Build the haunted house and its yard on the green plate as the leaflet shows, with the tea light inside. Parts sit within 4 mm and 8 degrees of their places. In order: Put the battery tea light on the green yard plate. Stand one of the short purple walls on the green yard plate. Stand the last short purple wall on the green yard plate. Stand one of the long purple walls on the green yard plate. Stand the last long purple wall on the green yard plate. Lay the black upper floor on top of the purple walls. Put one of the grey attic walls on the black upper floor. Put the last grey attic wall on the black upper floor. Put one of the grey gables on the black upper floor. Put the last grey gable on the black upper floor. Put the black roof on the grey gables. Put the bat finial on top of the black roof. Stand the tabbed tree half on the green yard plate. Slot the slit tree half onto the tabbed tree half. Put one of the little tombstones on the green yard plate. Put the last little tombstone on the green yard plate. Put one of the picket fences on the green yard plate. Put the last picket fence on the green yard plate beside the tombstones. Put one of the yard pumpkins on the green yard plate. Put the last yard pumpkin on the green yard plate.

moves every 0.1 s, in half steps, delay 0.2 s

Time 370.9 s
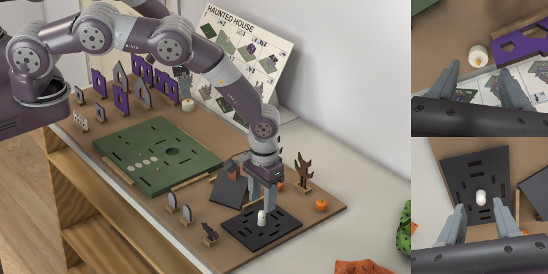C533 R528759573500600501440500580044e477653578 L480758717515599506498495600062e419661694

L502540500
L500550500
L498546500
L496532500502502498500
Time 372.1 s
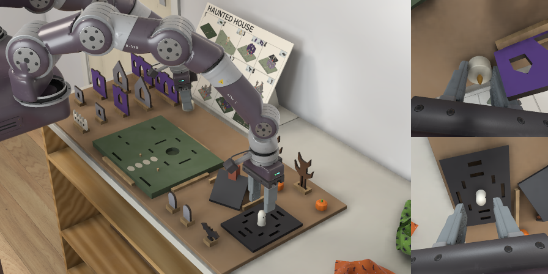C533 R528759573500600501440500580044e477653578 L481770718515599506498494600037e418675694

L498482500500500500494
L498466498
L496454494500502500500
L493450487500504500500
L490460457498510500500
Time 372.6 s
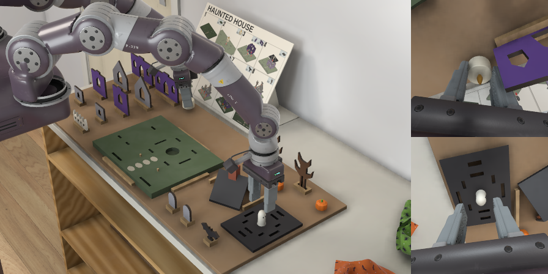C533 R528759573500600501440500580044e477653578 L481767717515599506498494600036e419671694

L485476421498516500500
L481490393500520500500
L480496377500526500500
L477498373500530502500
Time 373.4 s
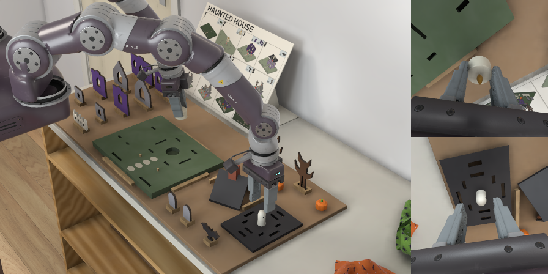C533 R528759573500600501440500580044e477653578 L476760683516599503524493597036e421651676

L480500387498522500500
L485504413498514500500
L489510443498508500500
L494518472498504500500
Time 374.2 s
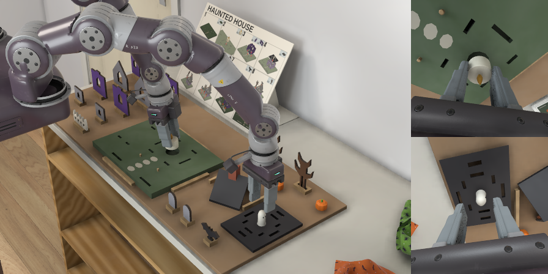C533 R528759573500600501440500580044e477653578 L471763650516599498545494589036e421651656

hold
L498500498
L500504498500502502500
L500510498
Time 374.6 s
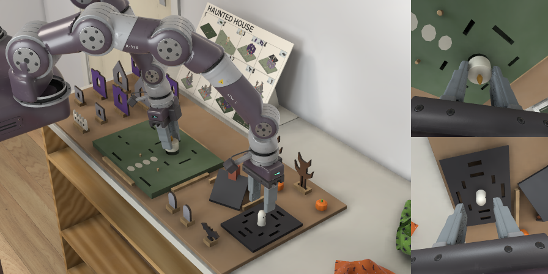C533 R528759573500600501440500580044e477653578 L471764650516599498545494589036e421652656

L498516500
L496518500
L496516500
L498508500
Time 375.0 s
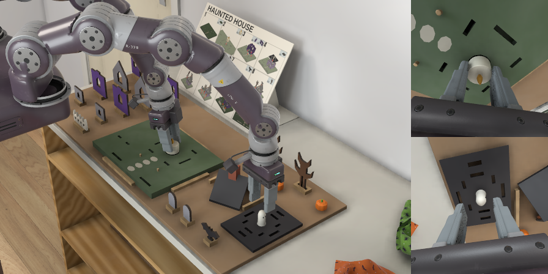C533 R528759573500600501440500580044e477653578 L471767649515599498546495588036e421654656

hold
hold
hold
L496498500500500500516
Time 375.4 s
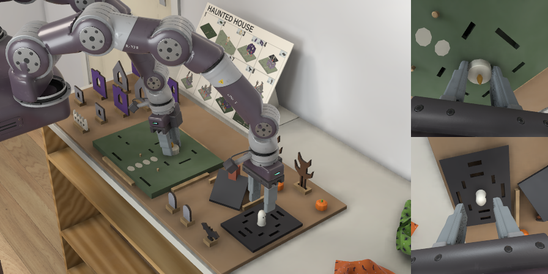C533 R528759573500600501440500580044e477653578 L471769649515599498546495588036e422657656

hold
hold
hold
L498490500
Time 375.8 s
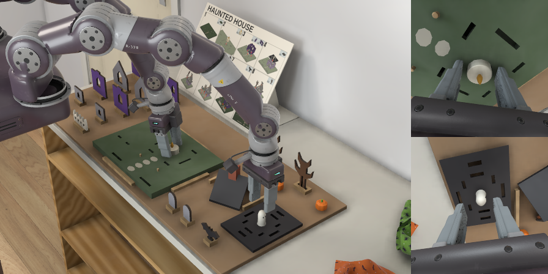C533 R528759573500600501440500580044e477653578 L471769649515599498546495588052e422657656

L498474500
L496456504
L493442509
L478440528502506502500
L457448558504512504500
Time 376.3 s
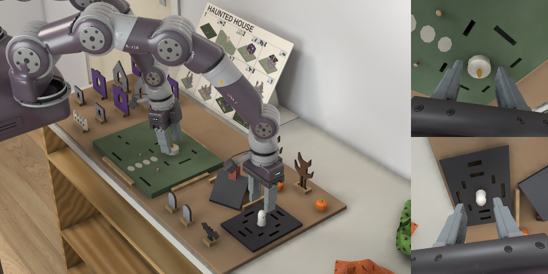C533 R528759573500600501440500580044e477653578 L471764650515599498546495588052e421652656

L439462583502516506500
L430474598501520508500
L425482607501524510500
L423486607501526510500
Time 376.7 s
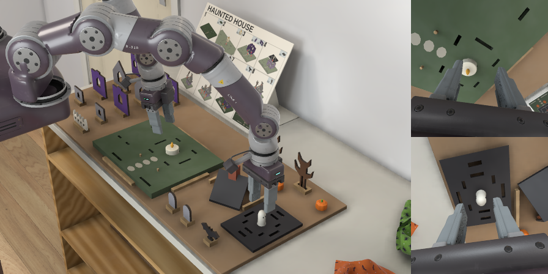C533 R528759573500600501440499580044e477653578 L463754660513599499552494585052e418639663

L421486607503526510500
L421486607507526509500
L421488607507526509500
L421490607505524508500
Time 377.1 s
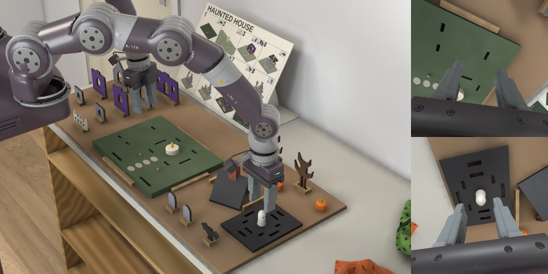C533 R528759573500600501440499580044e477653578 L449751682507600497567497574052e413633678

L428492600502520506500
L439496585502514504500
L455508560502508504500
L475524532502504502500
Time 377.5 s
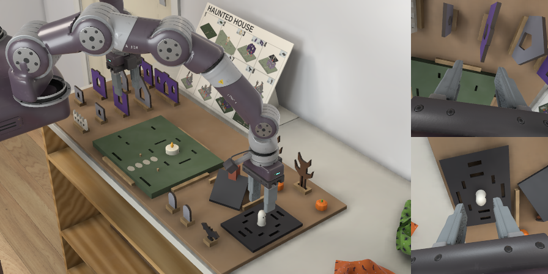C533 R528759573500600501440499580044e477653578 L434749703502600499578499562052e406629693

L489536513
L496538504
L498530502
L496514500
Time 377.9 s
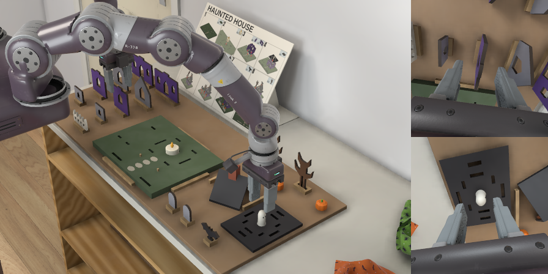C533 R528759573500600501440500580044e477653578 L428753712501600500581499559052e404632699

hold
hold
hold
L498498500500500500460
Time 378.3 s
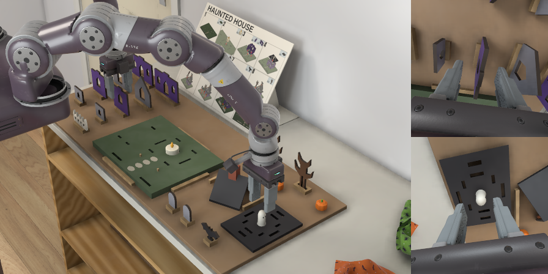C533 R528759573500600501440500580044e477653578 L428757712501600500581499559052e406636700

L498500500500500500460
L498500500500500500460
hold
hold
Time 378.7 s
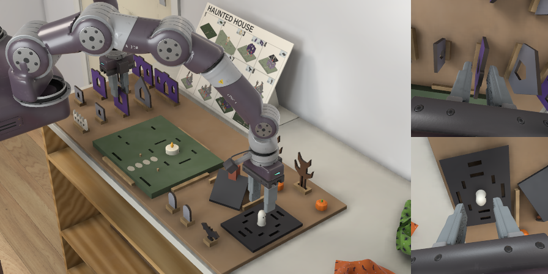C533 R528759573500600501440500580044e477653578 L428757712501600500581499559013e406636700

hold
L498498500
L498498502
L500490502
L500474502
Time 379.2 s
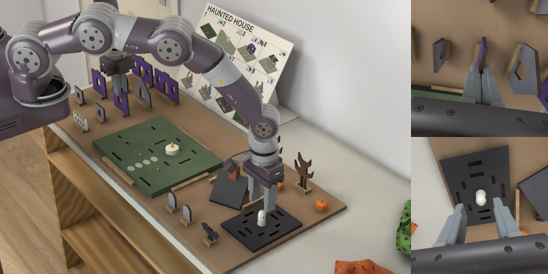C533 R528759573500600501440500580044e477653578 L428757712501600500581499559006e406636700

L505460492500496500500
L514450477500488500500
L532452451500476500500
L552460423500462500500
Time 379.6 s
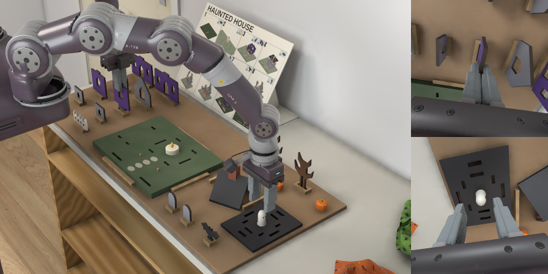C533 R528759573500600501440500580044e477653578 L429752711501600500580499561006e405632699

L564472404498450500500
L570480396498442500500
L569486394498436498500
L569488394498432498500
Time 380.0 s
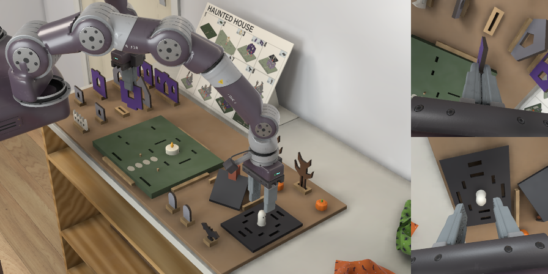C533 R528759573500600501440500580044e477653578 L440744695500600501559499581006e408626687

L570486396498428498500
L571486394498426498500
L571488394498428498500
L571488394498430498500
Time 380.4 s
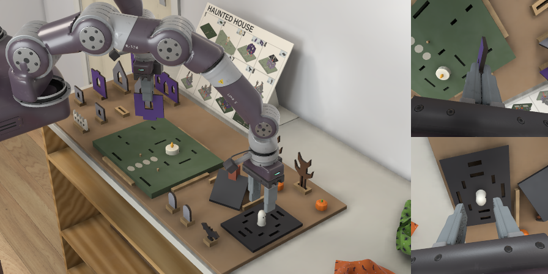C533 R528759573500600501440500580044e477653578 L455741673500600501513499599006e413628672

L571492394498434498500
L572502396498440498500
L562520406498450498500
L548542428500460498500
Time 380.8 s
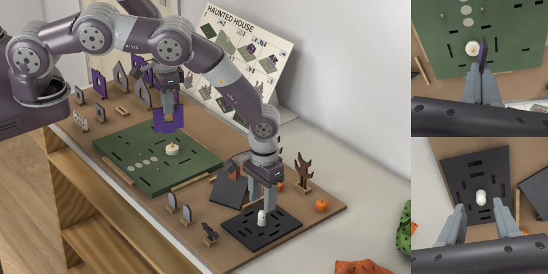C533 R528759573500600501440500580044e477653578 L470739650500600501465499594006e418635658

L528554455500472498500
L512550479498484498500
L502534496
hold
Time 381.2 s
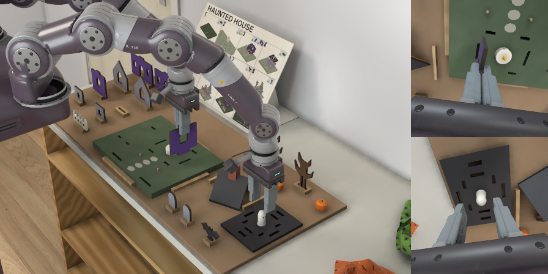C533 R528759573500600501440500580044e477653578 L479748637500600501442499582006e422652649

L496504500
hold
hold
L498500500
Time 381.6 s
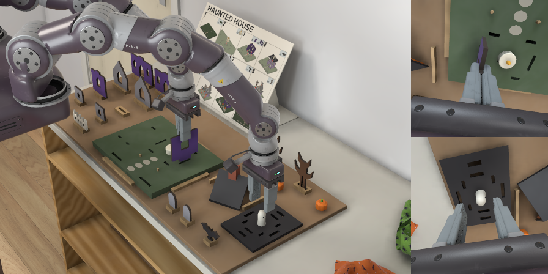C533 R528759573500600501440500580044e477653578 L480751637501600500442500581006e422657649

L496504502
L496508502
L496510500
L496514500
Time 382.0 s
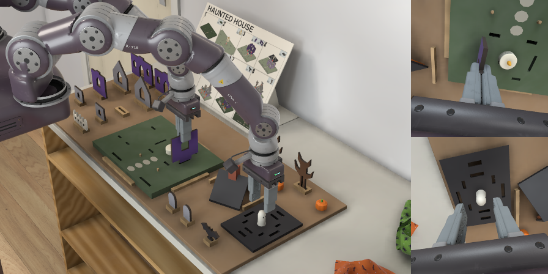C533 R528759573500600501440500580044e477653578 L480752637501600500442500581006e422657649

L496518500
L496512500
hold
hold
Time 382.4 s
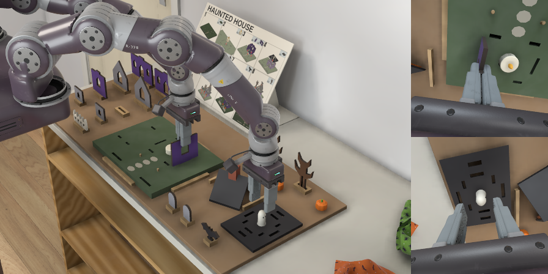C533 R528759573500600501440500580044e477653578 L480755637500600500442500581006e422660649

L496500500500500500522
hold
hold
hold
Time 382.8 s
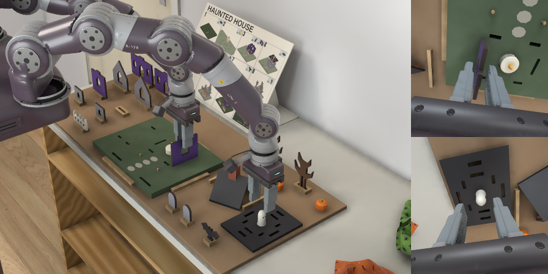C533 R528759573500600501440500580044e477653578 L480756637500600500442500581028e423661649

L496488500
L496472500
L494456504500502500500
L489444513500506500500
